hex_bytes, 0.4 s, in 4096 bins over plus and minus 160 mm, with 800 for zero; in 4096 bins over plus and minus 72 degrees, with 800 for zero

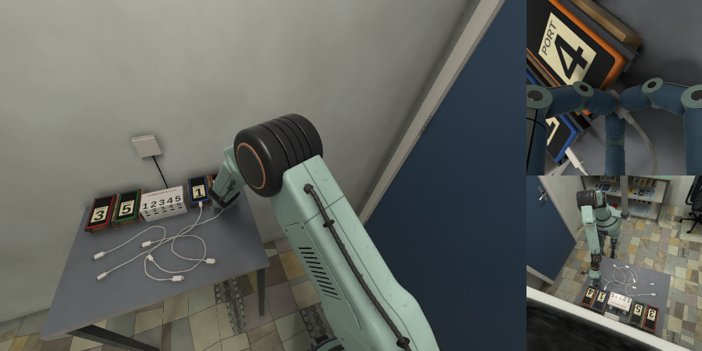R -164 668 546, -19 80 56, 24 60 -77, 8, tips 0 -8 129, 11 8 132, -12 8 131. Base. Camera 713, 0 70 72, 100 0 0

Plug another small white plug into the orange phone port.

7FD7EA80E800800800FFF800800800800800800800800800800800800
